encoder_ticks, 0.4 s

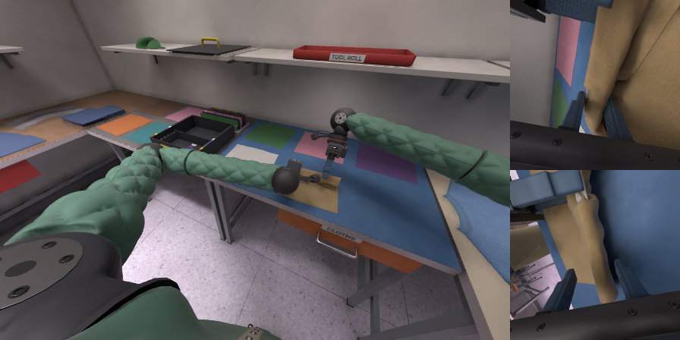R joints 83 28 -85 94 112 -102 -18, 703 -14 815, -50 2 -87, 86 -4 -50, 58. L joints 66 45 -83 133 10 -87 -7, 697 96 795, 86 -4 -50, -50 2 -86, 29. Torso joints 499. Base. Camera 140 36 1266, 69 31 -66, 41 -91 0
2991,2363,1079,3121,3320,887,1847,58,2794,2562,1102,3566,2165,1063,1974,29,499,0,0,2048

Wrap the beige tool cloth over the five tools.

2987,2366,1076,3129,3304,897,1847,56,2794,2562,1102,3566,2164,1064,1974,25,499,0,0,2048
